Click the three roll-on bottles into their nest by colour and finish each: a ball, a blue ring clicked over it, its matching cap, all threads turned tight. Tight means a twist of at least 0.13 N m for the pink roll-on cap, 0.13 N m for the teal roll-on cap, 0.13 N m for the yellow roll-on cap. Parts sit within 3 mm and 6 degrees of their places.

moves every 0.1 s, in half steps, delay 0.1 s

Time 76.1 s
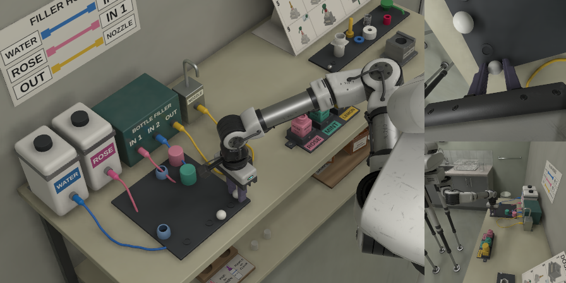C546 R491855544500600500435500576024e577772555

R500500500500500500492
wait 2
R503476502500500500504
R508452510
R530448535
R553458562
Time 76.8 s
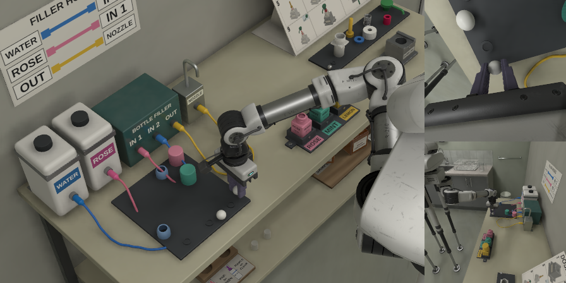C546 R492849545500600500435500576023e581768553

R565466577
R566468579e566500482
R566470579
R566472579498500499500
R568472580
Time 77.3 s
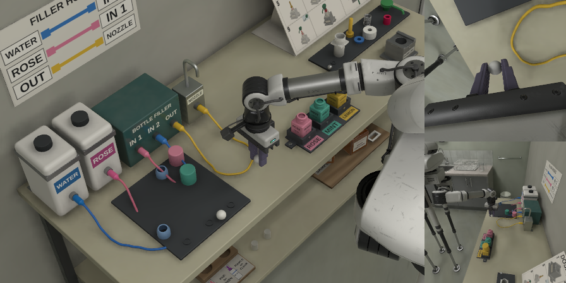C546 R509840565500600500435500576023e598767548

R568474580500500500500
R568476580
R568478580
R568482580
R562488577
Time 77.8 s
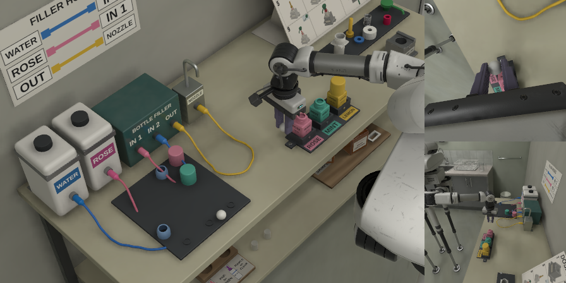C546 R527834586500600500435500576023e607767544

R551504561
R533516542
R515514521
R505506508
hold
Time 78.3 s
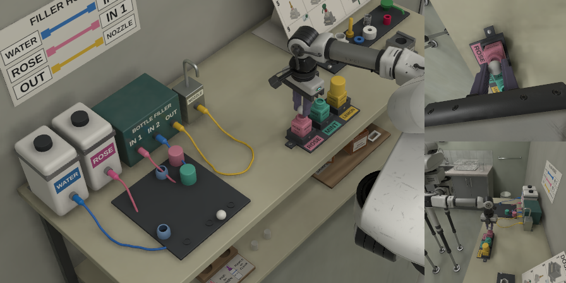C546 R536835598500600500435500576023e608769544

hold
R499506497
R499512497
R498516499
R500514500
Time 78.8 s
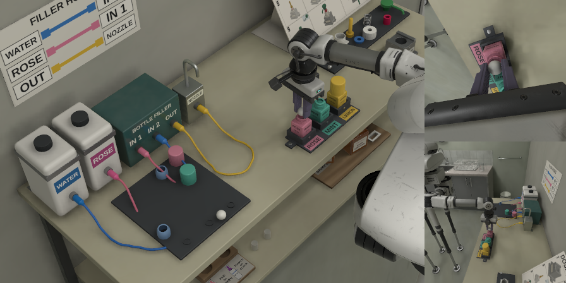C546 R536837598500600500435500576023e608770544

R500510500
hold
hold
R500502500500500500515
hold
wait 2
